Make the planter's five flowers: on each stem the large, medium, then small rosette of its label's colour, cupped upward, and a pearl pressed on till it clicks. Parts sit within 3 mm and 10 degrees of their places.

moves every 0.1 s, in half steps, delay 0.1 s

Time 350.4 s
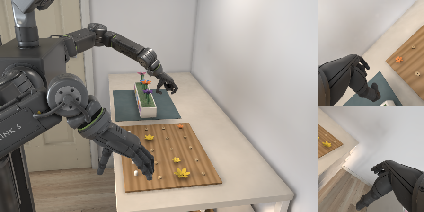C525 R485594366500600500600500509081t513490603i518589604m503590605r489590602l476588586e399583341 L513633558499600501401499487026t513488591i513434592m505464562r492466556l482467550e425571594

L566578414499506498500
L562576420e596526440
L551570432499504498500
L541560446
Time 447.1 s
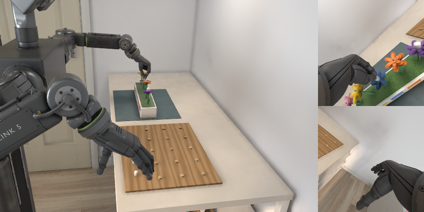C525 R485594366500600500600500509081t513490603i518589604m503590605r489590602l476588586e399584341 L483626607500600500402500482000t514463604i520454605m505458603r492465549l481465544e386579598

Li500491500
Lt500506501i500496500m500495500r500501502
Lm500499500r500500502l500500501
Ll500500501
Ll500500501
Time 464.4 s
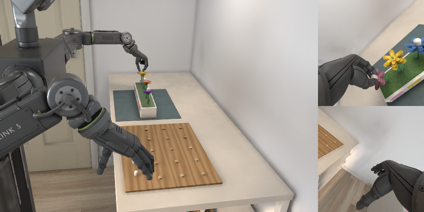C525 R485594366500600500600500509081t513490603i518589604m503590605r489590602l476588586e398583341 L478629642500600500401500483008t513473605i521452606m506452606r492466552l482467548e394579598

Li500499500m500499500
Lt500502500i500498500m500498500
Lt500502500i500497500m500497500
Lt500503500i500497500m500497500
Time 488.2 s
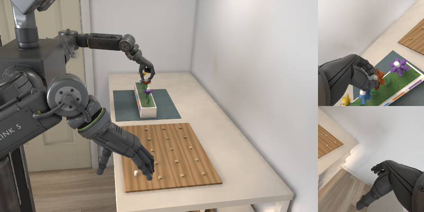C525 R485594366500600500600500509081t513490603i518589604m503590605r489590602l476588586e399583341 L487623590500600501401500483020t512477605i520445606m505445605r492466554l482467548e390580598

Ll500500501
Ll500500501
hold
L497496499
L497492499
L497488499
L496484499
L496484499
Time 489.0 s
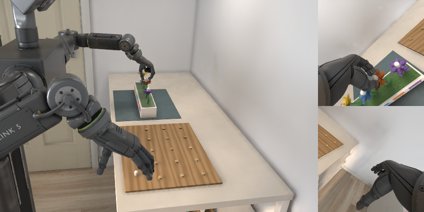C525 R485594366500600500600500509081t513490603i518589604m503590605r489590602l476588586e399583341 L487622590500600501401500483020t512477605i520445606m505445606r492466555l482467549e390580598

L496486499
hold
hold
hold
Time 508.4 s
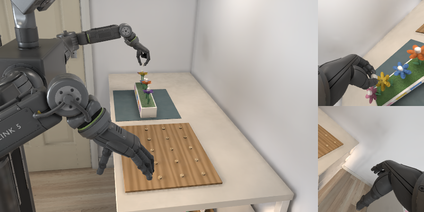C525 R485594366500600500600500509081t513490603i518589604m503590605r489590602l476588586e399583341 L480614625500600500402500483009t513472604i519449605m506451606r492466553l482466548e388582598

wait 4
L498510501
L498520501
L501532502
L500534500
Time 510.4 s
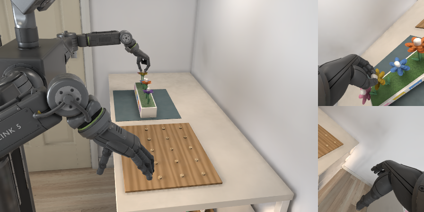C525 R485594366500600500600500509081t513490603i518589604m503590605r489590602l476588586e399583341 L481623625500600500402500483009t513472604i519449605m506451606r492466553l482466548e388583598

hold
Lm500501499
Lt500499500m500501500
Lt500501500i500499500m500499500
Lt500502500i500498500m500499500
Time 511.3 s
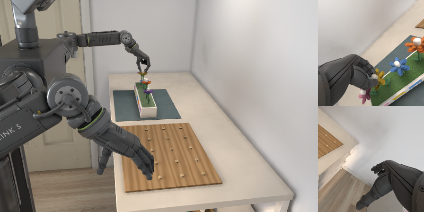C525 R485594366500600500600500509081t513490603i518589604m503590605r489590602l476588586e399583341 L481623625500600500402500483014t513475605i520447605m506449606r492466553l482466548e388583598

Lm500497500r500500502
hold
Ll500500501
L497496499
L497494499r500501501l500501501
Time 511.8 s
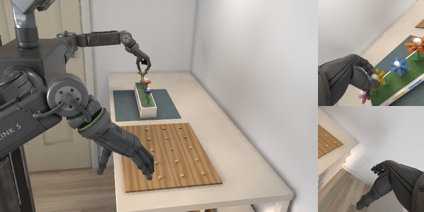C525 R485594366500600500600500509081t513490603i518589604m503590605r489590602l476588586e399583341 L481623625500600500402500483020t513477605i520445605m506444606r492466555l482466549e388583598

L497490499
L497486499
L497484497
L497484497
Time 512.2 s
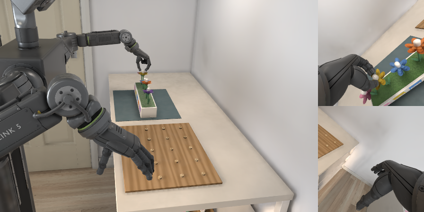C525 R485594366500600500600500509081t513490603i518589604m503590605r489590602l476588586e399583341 L480622625500600500402500483020t513477605i520445605m506444606r492467556l482467550e388583598

hold
hold
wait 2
Lt500495500i500505500m500506500
hold
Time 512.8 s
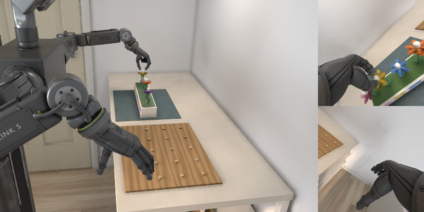C525 R485594366500600500600500509081t513490603i518589604m503590605r489590602l476588586e399583341 L480620625500600500402500483020t513477605i520445605m506444606r492467556l482467550e387583598

Lt500495500i500505500m500506500
Lt500495500i500505500m500506499
Lt500495500i500505500m500506500
Lt500495500i500506500m500506500
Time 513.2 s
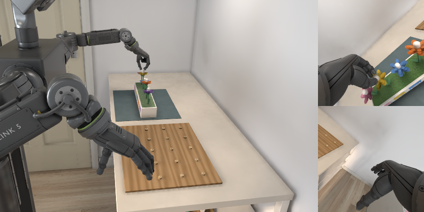C525 R485594366500600500600500509081t513490603i518589604m503590605r489590602l476588586e399583341 L480620625500600500402500483007t513471605i520451606m506452606r492467556l482467550e387583598

Lt500495500i500506500
Lt500496500i500504500m499501500
Lt500494498i499504498m499504498r500500499
Lt501491497i499505498m499505498r500500498l501499498
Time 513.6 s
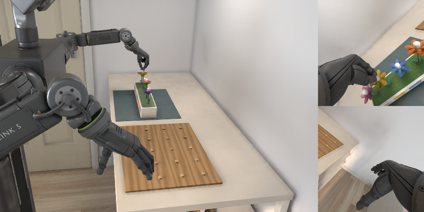C525 R485594366500600500600500509081t513490603i518589604m503590605r489590602l476588586e399583341 L480620625500600500402500483000t513466605i520457606m506457606r492467556l482467550e387583598

Lm500505498r500500497
Lt500496499i500503499m500502499l501500498
L497500499m500502499r500500498l500500498
Li499502499r500499498l500500498
L497502499
L498504501
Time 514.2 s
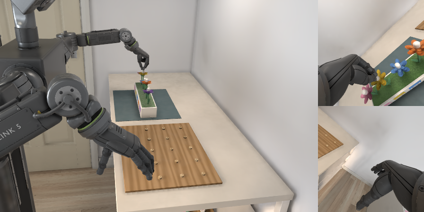C525 R485594366500600500600500509081t513490603i518589604m503590605r489590602l476588586e399583341 L480620625500600500402500483000t513465605i520458605m505458605r492466552l482467547e387583598

L498508501
L498510501
L497516499
L497520499t501491497i499505499m500503499
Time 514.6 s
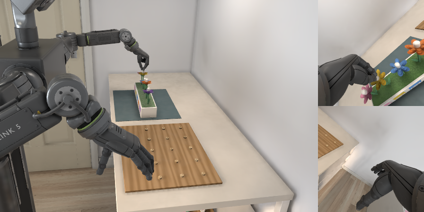C525 R485594366500600500600500509081t513490603i518589604m503590605r489590602l476588586e399583341 L480621625500600500402500483000t513465605i520458605m505460604r492466551l482467546e387583598

L498524501t501487495i498506498m500504498r499499498l500499499
L498526501t501490496i499505498m500503499l500499498
L498528501t500493498i499503499m500500501l500500499
L499530503t500491496i499504498m500501500
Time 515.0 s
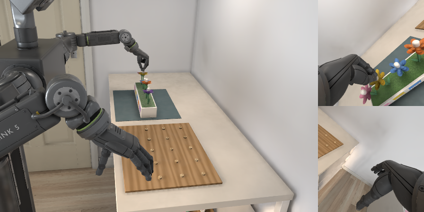C525 R484594366500600500600500509081t513490603i518589604m503590605r489590602l476588586e399583341 L480622624501600501402501483000t513465605i520458605m505462603r491465550l482466545e387583598

Lt500492497m500501501
Li499503499
L499524503r500500501
L499516503
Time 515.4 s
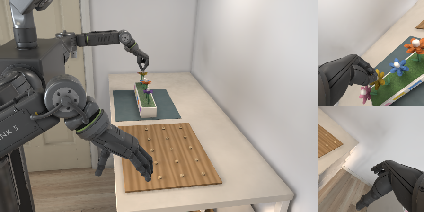C525 R484594365500600500600500509081t513490603i518589604m503590605r489590602l476588586e399583341 L480622624501600501402501483000t513465604i520459605m505463602r491465549l482466545e387583598

L499508503
L499500503
L499494503
L498492501m500499500l500500501
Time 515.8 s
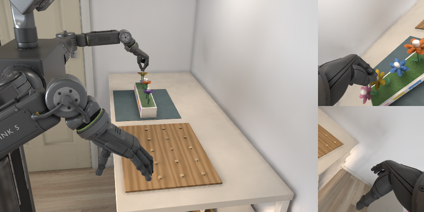C525 R484594366500600500600500509081t513490603i518589604m503590605r489590602l476588586e399583341 L480622624500600501402500483000t513465604i520459605m505462603r491465550l482466545e387583598

L500490500
Lt500491497i498504498m500502499r500500499
Lt501489496i498505498m499504498l501499499
L497498499t501488496r500499498l501499498
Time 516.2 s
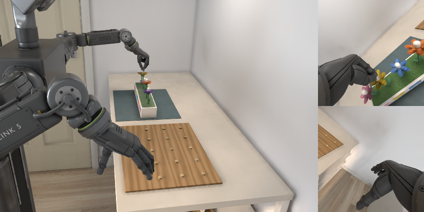C525 R485594366500600500600500509081t513490603i518589604m503590605r489590602l476588586e399583341 L480621625500600500402500483000t513464604i520458605m505460604r491465550l482466546e388582598

Li498506498
Lr500499498l500500498
Lt500493497i498505498m501502499l500500499
Lt500494497i499504498r500501500l500500501
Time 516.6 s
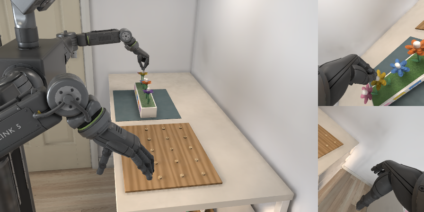C525 R485594366500600500600500509081t513490603i518589604m503590605r489590602l476588586e399583341 L480621625500600500402500483000t513463604i520458606m504460604r491464548l482465544e387582598

Lt500497499i500502499m501500500r500501501
Lt500497499i501500500m500499500
Lt500503500i502491502m500493501r500501503l501501502
Lt499509500i501487501m500487501r500501503l500500503
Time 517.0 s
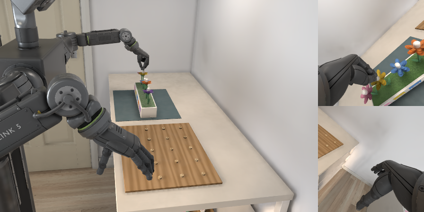C525 R485594366500600500600500509081t513490603i518589604m503590605r489590602l476588586e399583341 L480621625500600500402500483000t513465605i520459605m505459604r492465549l482465544e387582598

Lt499512500i500486500m500486501r500502504l500501504
Lt500509500r500502503
Ll501501503
Lr500500502l500500501
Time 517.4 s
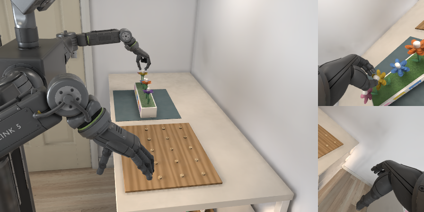C525 R485594366500600500600500509081t513490603i518589604m503590605r489590602l476588586e399583341 L480621625500600500402500483018t512476605i520445606m505445605r492467553l482467549e387582598

Ll500500501
Lr500499501
L497500499r500499501
L497502499
L497506499
L498508501
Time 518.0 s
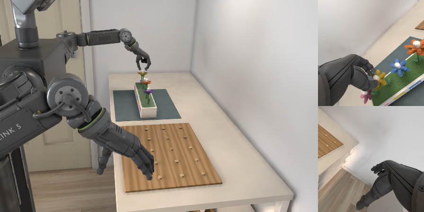C525 R485594366500600500600500509081t513490603i518589604m503590605r489590602l476588586e399583341 L480621625500600500402500483020t513477604i520444606m505444605r492466555l482467550e387582598

L498512501
L500512500
L500512500e499508498
L500508500
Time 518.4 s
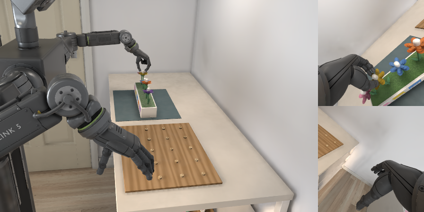C525 R485594366500600500600500509081t513490603i518589604m503590605r489590602l476588586e399583341 L480623625500600500402500483020t513477604i520444606m505444605r492466555l482467550e387583598

hold
L497502499
hold
hold
hold
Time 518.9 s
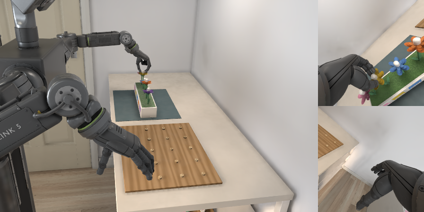C525 R485594366500600500600500509081t513490603i518589604m503590605r489590602l476588586e399583341 L480624625500600500402500483020t513477604i520444606m505444605r492466555l482467550e388583597

Lt500495500i500506500m500505500
hold
Lt500495500i500506500m500506500
Lt500495500i500505500m500505500
Lt500499499i499502499m500502499
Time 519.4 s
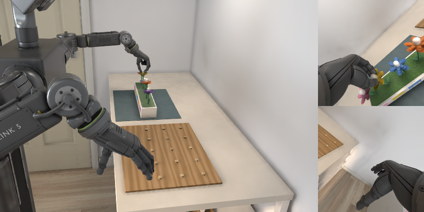C525 R485594366500600500600500509081t513490603i518589604m503590605r489590602l476588586e399583341 L480624625500600500402500483011t513472605i520450606m505449606r492466555l482467550e387584597

Lr500500499l500500499
Lt500499499r500500498
L497496499
L497494499l501500499
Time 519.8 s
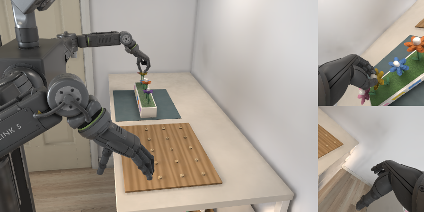C525 R485594366500600500600500509081t513490603i518589604m503590605r489590602l476588586e399583341 L481624625500600500402500483010t513472604i520450605m506449605r492466554l482467549e388583597

L497492499t500499500i500501500
hold
hold
hold
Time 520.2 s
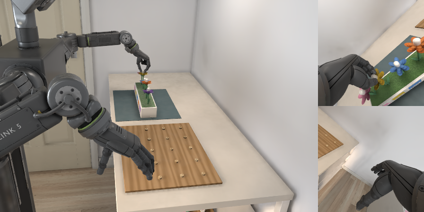C525 R485594366500600500600500509081t513490603i518589604m503590605r489590602l476588586e399583341 L481623625500600500402500483010t513472604i520450605m506449605r492466554l482467548e388583597

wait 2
L497484499m500501500
L496470499t500499500i500501500
L497448499t500501500i500499500m500499500
L494434496t500504500i500495500m500496500
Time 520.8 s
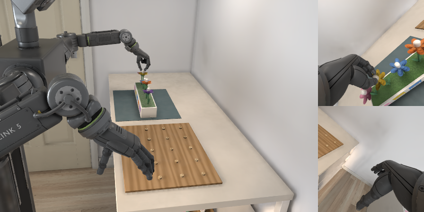C525 R485594366500600500600500509081t513490603i518589604m503590605r489590602l476588586e399583341 L480621625500600500402500483008t513471604i520451605m506450606r492466554l483467548e388583597

L487422481t500510500i500490500m500491500r500500501l500500501
L477418463t500514500i500486500m500487500
L469424451t500517500i500484500m500484500r500500502
L468434448t500517500i500483500m500484500l500500501
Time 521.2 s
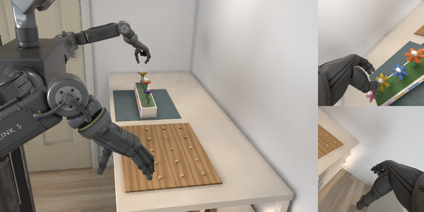C525 R485594366500600500600500509081t513490603i518589604m503590605r489590602l476588586e399583341 L479609622500600500402500483032t513483604i520438606m506438606r492467554l482467549e387583597

L473450456i500489500
L478466465t500506500
L487480479
hold
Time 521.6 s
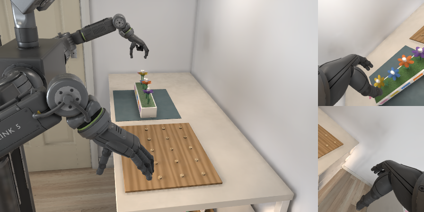C525 R485594366500600500600500509081t513490603i518589604m503590605r489590602l476588586e399583341 L474601615500600501402500483059t513497604i520425606m506425606r492467556l482467550e384584597

hold
hold
hold
hold
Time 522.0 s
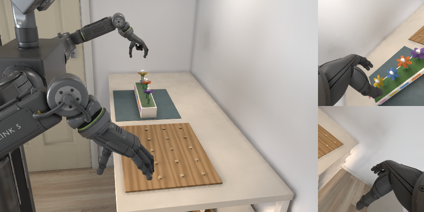C525 R485594366500600500600500509081t513490603i518589604m503590605r489590602l476588586e399583341 L474601614500600500402500483060t513497604i520425606m506425606r492466556l482467550e384585597

hold
hold
hold
hold
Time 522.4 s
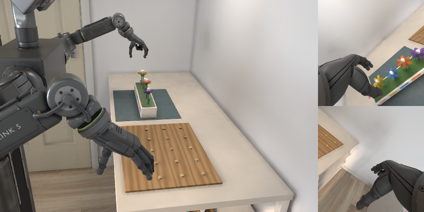C525 R485594366500600500600500509081t513490603i518589604m503590605r489590602l476588586e399583341 L474601614500600500402500483060t513497604i520425606m506425606r492466556l482467550e384584597

done
